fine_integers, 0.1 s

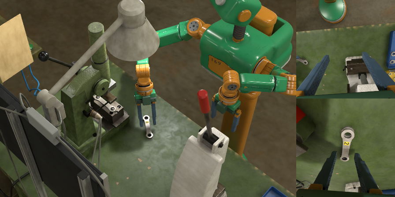R 425 -126 937, 27 37 -89, -79 61 1, 42. L 335 166 1133, 0 0 -100, 0 100 0, 80. Camera 1261 683 2582, -44 -43 -79, -69 73 -1
42473,-12564,93731,-11934,24250,3005,4210,33506,16561,113283,35,-31390,-15,8000

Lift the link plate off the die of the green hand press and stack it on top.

41743,-12886,96445,-13050,24730,2639,4210,33493,16577,113286,34,-31401,-8,8000
